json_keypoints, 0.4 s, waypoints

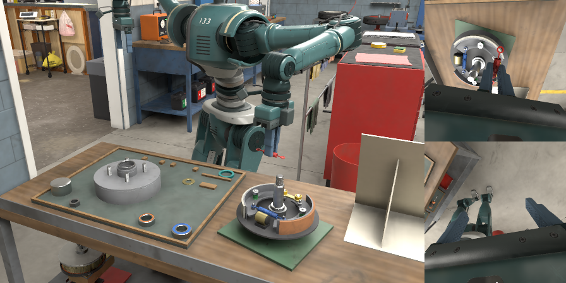R 302 -286 1188, 0 0 -100, 0 -100 0, 110. L 236 589 1051, 3 0 -100, -94 -35 -3, 11. Base. Camera 810 1270 1444, -47 -79 -39, -86 51 0
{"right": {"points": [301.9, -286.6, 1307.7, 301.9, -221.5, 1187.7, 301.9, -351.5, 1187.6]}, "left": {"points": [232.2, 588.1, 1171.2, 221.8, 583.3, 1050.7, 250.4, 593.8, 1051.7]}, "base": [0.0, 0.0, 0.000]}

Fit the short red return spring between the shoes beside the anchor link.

{"right": {"points": [302.0, -286.5, 1307.7, 302.0, -221.5, 1187.8, 302.0, -351.5, 1187.7]}, "left": {"points": [216.9, 641.2, 1120.6, 210.7, 638.1, 1000.4, 229.2, 645.8, 1000.9]}, "base": [-0.2, 0.2, 0.000]}
